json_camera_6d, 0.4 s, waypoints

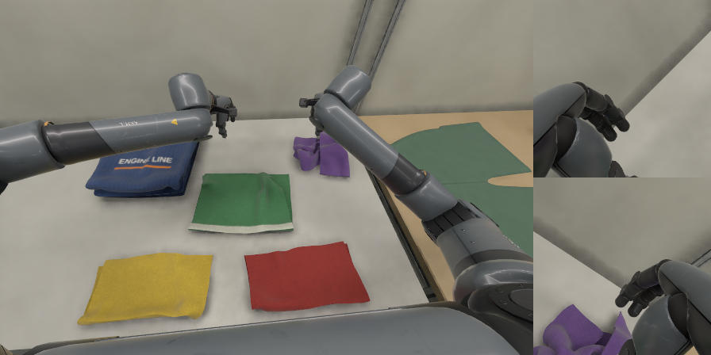R 164 -177 645, 1 52 85, 5 -85 52, 58, tips 17 9 123, 27 84 124, 6 84 125, -16 84 121. L -128 -167 642, 2 50 87, -16 86 -49, 52, tips 17 -12 124, 27 -81 125, 6 -81 124, -16 -81 121. Base. Head -5 52. Camera 1369, 0 -61 -79
{"right": {"position": [0.164, -0.177, 0.645], "rotation": [-0.999, -0.041, 0.036, 0.054, -0.853, 0.520], "gripper": 0.058, "thumb": [0.017, 0.009, 0.123], "index": [0.027, 0.084, 0.124], "middle": [0.006, 0.084, 0.125], "ring": [-0.016, 0.084, 0.121]}, "left": {"position": [-0.128, -0.167, 0.642], "rotation": [0.988, 0.127, -0.092, -0.156, 0.858, -0.489], "gripper": 0.052, "thumb": [0.017, -0.012, 0.124], "index": [0.027, -0.081, 0.125], "middle": [0.006, -0.081, 0.124], "ring": [-0.016, -0.081, 0.121]}, "base": [0.000, 0.000, 0.000], "head": [-0.086, 0.909]}

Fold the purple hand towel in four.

{"right": {"position": [0.194, -0.206, 0.675], "rotation": [-0.993, 0.089, -0.073, -0.114, -0.832, 0.543], "gripper": 0.058, "thumb": [0.017, 0.010, 0.123], "index": [0.027, 0.085, 0.124], "middle": [0.006, 0.085, 0.125], "ring": [-0.016, 0.084, 0.121]}, "left": {"position": [0.011, -0.121, 0.611], "rotation": [0.943, 0.259, -0.208, -0.330, 0.800, -0.501], "gripper": 0.052, "thumb": [0.017, -0.012, 0.123], "index": [0.026, -0.081, 0.125], "middle": [0.006, -0.081, 0.124], "ring": [-0.016, -0.081, 0.122]}, "base": [0.000, 0.000, 0.000], "head": [-0.086, 0.908]}
